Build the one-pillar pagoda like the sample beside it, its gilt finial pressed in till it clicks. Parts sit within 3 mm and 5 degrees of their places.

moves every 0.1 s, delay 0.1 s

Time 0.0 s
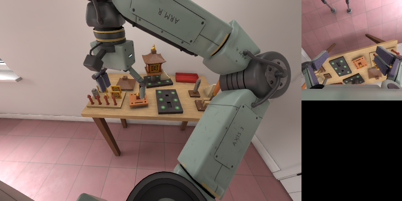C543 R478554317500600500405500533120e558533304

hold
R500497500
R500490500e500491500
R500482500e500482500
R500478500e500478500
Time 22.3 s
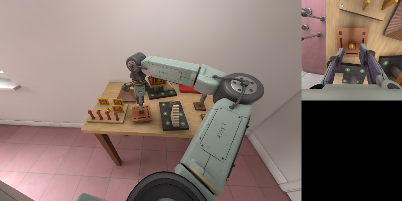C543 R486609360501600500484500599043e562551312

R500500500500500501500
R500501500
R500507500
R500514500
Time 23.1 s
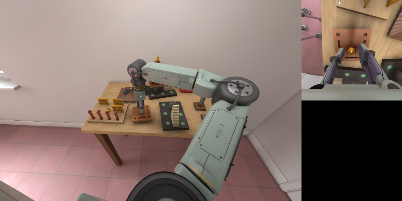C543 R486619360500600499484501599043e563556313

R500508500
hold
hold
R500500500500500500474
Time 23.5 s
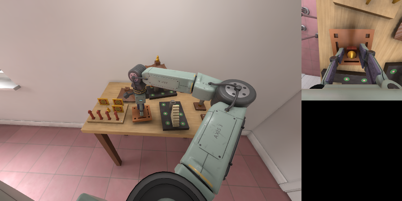C543 R486622360500600500484500599043e563557313

hold
hold
hold
hold
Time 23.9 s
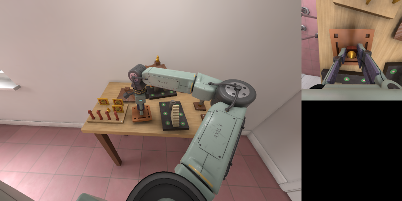C543 R486622360500600500484500599026e563557313

hold
hold
hold
R502490500500499500500
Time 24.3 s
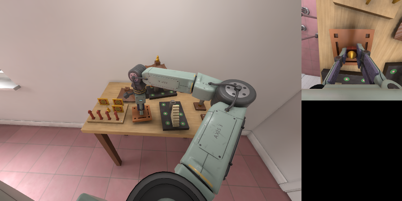C543 R486622360500600500484500599026e563557313

R505480501500496500500
R516472504500486500500
R528467507500476500500
R538465510500467500500
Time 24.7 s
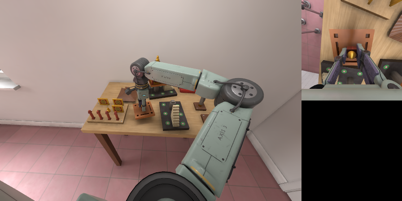C543 R492611361500600500464500593026e566554309

R545465512501460500500
R548468512500458500500
R550470512500457499500
R549475511500458499500e511492483
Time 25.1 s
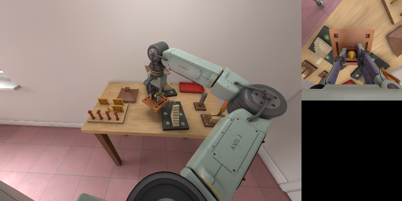C543 R513597366499600500417500556026e573555302

R548479510500459499500e509489483
R541487507500465500500e508498488
R533495506500471500500
R523504504500480499500
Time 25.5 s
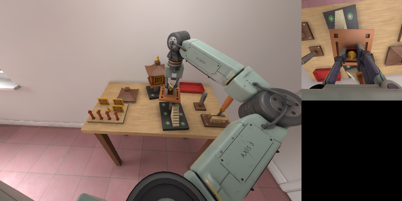C543 R531591370499600499400499506026e577554296

R512510502501489499500
R506508501
R502503501500499500500
hold
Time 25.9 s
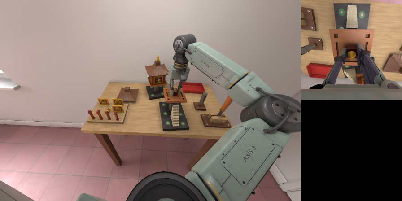C543 R535594371500600500400500496026e579556295

R499499500
hold
R499504499
R499509499
R500509500
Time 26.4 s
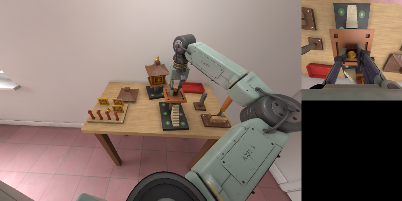C543 R535596370500600500400500496026e579557295

R500506500
R500504500
R500503500
R500503500
